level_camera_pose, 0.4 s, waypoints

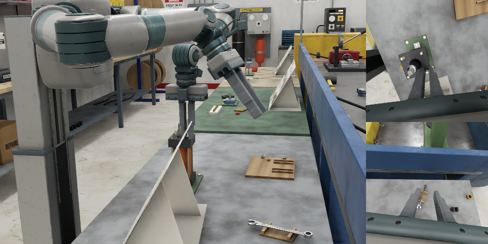R 180 229 1062, 54 82 -21, -36 0 -93, 38. L 6 374 1387, 0 100 0, 94 0 -34, 12. Base. Camera 561, -1 23 97, 100 3 0
R545557516554582479464500407038 L501593597500600500594500466012 B500500500

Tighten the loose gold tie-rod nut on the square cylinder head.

L501593597500600500594500465027
